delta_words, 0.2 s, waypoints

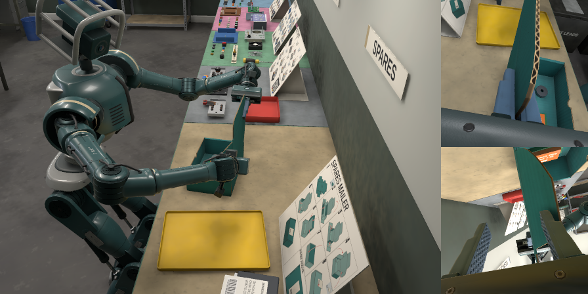R 44 754 1089, 18 47 86, -98 0 20, 60. L 79 715 1328, -19 47 -86, -98 0 22, 3. Base. Camera 944, 0 54 84, 100 0 0

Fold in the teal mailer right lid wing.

R left 7 down 1 away 16 tipaway 0 open 1 L right 1 down 5 near 1 ccw 1 close 2 B500500500
